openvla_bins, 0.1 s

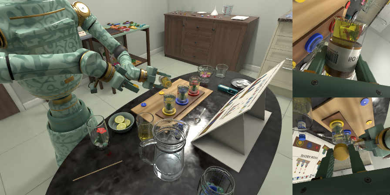R -51 -40 667, 66 35 67, -48 -49 73, 29. L 109 -83 867, 95 19 25, 25 -94 -24, 51. Base. Camera 1300, -5 -81 -58

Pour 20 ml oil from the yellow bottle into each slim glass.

125 124 129 124 109 120 0 128 128 129 114 129 127 105 128 128 128
